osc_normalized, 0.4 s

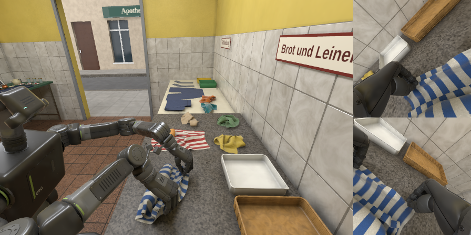R 605 -117 79, 0 0 -100, 97 -26 0, 0, tips 15 42 125, 22 50 126, 3 49 125, -13 47 122, -28 49 110. L 672 72 46, 0 0 -100, -97 26 -1, 0, tips 14 -44 124, 23 -49 125, 4 -50 125, -13 -47 121, -28 -48 109. Base. Camera 635 -550 604, 2 91 -41, 100 -3 -3

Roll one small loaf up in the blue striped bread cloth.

[-0.163, 0.040, 0.080, 0.000, 0.000, 0.000, 1.00, 0.000, 0.000, 0.000, 0.000, 0.000, 0.000, 0.000, 0.000, 0.000, 0.000, 0.000, 0.000, 0.000, 0.000, 0.000, -0.180, 0.048, 0.176, 0.012, 0.011, 0.000, 1.00, 0.000, 0.000, 0.000, 0.000, 0.000, 0.000, 0.000, 0.000, 0.000, 0.000, 0.000, 0.000, 0.000, 0.000, 0.000, 0.000, 0.000, 0.000]
